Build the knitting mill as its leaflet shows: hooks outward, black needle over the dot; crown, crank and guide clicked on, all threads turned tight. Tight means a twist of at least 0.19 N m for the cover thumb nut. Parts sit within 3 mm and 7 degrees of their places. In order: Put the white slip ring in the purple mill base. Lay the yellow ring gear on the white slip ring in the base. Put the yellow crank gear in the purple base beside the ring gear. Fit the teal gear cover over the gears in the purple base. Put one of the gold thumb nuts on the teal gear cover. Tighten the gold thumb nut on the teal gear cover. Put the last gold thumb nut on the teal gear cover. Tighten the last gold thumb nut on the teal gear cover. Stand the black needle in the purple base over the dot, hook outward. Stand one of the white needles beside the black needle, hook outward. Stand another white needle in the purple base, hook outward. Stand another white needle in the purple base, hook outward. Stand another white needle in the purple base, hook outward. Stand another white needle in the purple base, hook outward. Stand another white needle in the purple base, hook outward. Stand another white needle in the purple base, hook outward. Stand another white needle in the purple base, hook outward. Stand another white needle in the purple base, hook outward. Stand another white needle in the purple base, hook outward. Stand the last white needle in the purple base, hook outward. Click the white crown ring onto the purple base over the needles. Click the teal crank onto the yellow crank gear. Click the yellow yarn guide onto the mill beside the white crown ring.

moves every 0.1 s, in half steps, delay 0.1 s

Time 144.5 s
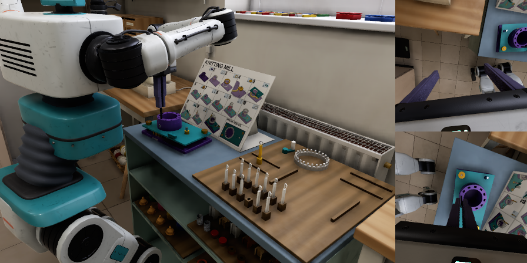C524 R464596519500600500570500571007e513518463 L402561566500600500578500438128e332487540

hold
hold
hold
R500516500
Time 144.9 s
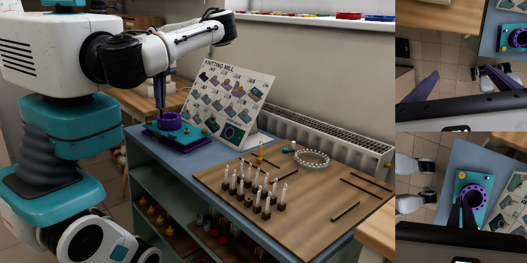C524 R464597519500600500570500571007e513519463 L402561566500600500578500438128e332487540

R500532500
R500538500
R500536500
R500526500
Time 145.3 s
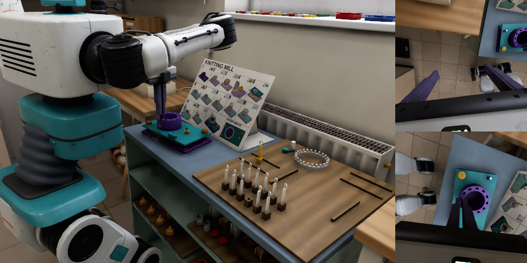C524 R464604519500600500570500571007e513521464 L402561566500600500578500438128e332487540

R500512500502500500510
R500504500502500500509
R500502500
hold
